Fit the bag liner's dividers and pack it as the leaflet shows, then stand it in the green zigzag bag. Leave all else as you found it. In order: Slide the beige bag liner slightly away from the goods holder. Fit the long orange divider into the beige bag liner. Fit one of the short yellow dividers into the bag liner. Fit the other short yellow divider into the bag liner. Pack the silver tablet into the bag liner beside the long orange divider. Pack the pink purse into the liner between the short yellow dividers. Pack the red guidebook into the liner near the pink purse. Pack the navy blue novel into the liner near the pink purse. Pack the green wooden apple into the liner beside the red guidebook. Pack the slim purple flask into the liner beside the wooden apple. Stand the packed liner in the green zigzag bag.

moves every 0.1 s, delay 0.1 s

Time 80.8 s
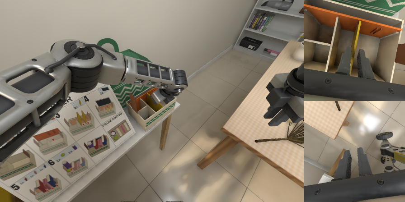C550 R586583299517598499495500400014e629538250 L505618352469588535576500566014e462537308 E500550

L487452493499505500500e474464505
L478456487500509500530e463462503
L470461482500512500500
L464466479500513500500
L461470477500515500500
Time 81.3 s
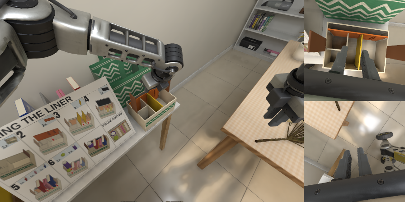C550 R586583299517599499495500400014e629538250 L493593345476588540585500552044e441518308 E500550

L460475476500516500500
L458480474499516501500
L456484474499517501500
L456488474500517501500e441490469
L457492474500517500500e443495463
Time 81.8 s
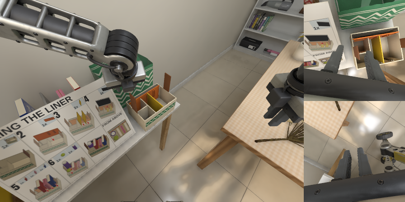C550 R586583299517599499495500400014e629538250 L472583333488588545596500526044e409509296 E500550

L464496477500514500500
L472499482500511500500
L485501490499506501500
L495501497
hold
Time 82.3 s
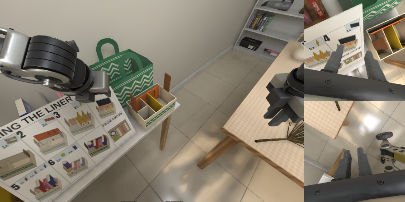C549 R586583299517598499495500400014e629538250 L458582324497588547600500507044e393510284 E500550

hold
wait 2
L500500500
L499500500
hold
hold
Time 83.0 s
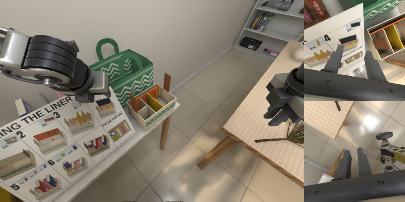C550 R586583299517598499495500400014e629538250 L458582324496588547600500507044e393510284 E500550

hold
B500500503
B500500512
B500500524
L499500500 B500500537
R499500501 B500500548
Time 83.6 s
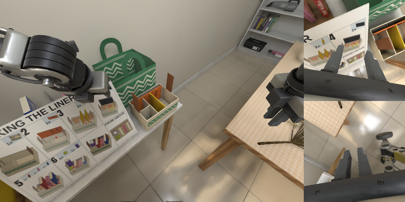C550 R586583299517599499495500400014e629538250 L458582324496588547600501507044e393510284 E500550

B500500558
L499500500 B500500566
B500500572
B500500576
R499500500 B500500577
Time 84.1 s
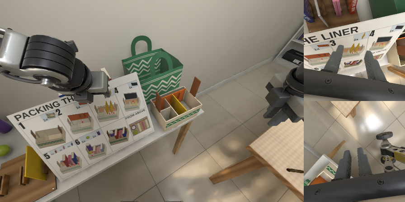C550 R586583300517598499495500400014e629538251 L457582324496588547600500507044e393510283 E500550

B500500577
B500500574
B500500568
B500500561
R501500500 B500500552
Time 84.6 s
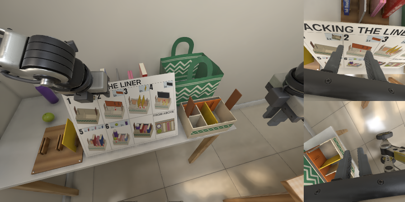C550 R586583300517598499495500400014e628538254 L458582324496588547600500507044e391510281 E500550

B500500542
B500500530
R501500499 L501500500 B500500517
L502500500
R501500499
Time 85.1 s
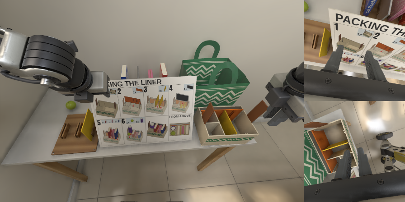C550 R586583299517598499495500400014e629538251 L458582324496588547600500507044e393510284 E500550

hold
hold
hold
L491507500
L481514499
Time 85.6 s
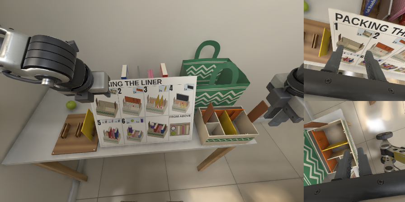C550 R586583299517599499495500400014e629538250 L456583324496588547600501507044e392511283 E500550

L471521498
L466525499e474528474
L463528498500499500500e473531469
L463528498e477531467
L464528499e479525466
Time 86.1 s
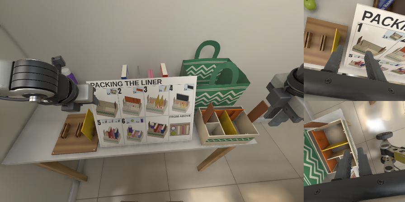C550 R586583299517599499495500400014e629538250 L439596323496588546600500508044e379525269 E500550

L468528499e485524470
L478526499e491517482
L489522499e498509494
L497513500
hold
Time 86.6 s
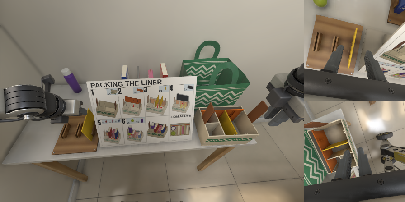C550 R586583299517598499495500400014e629538250 L429608322496588547600500508044e375533261 E500550

hold
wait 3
L501499500
hold
hold
hold
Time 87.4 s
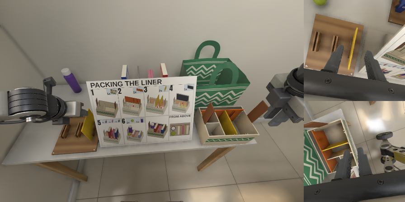C550 R586583299517598499495500400014e629538250 L429608323496588547600500508044e375533261 E500550

L500512502500500499480
L500524503
L500531502e504513509
L500530501
L500526500
